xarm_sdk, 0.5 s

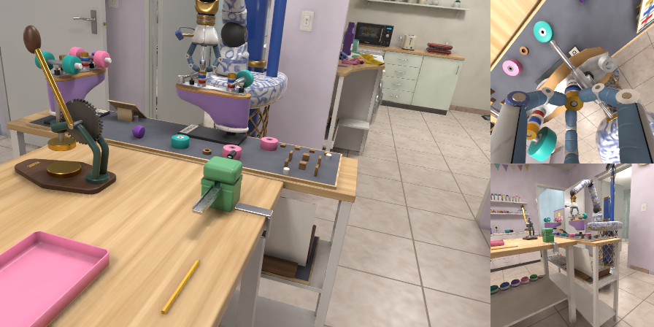R 474 52 1007, 0 0 -100, -93 -36 0, 21, tips 0 -18 132, 21 7 133, -15 7 132. Base. Camera 1678 586 1246, -88 -26 -39, -32 94 10
arm.set_servo_cartesian([473.9, 51.7, 1007.3, -180.0, 0.0, -68.7])
arm.set_gripper_position(128)
arm.move_thumb(0.0, -17.7, 131.6)
arm.move_index(20.7, 7.2, 132.9)
arm.move_middle(-15.1, 6.7, 132.1)
base.move(0.0, 0.0, 0.0)

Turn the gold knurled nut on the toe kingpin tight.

arm.set_servo_cartesian([472.6, 49.7, 1006.3, -179.7, 0.4, -80.0])
arm.set_gripper_position(40)
arm.move_thumb(1.0, -4.7, 120.6)
arm.move_index(-10.7, -0.8, 107.5)
arm.move_middle(10.8, 1.6, 114.1)
base.move(0.0, -0.1, 0.0)
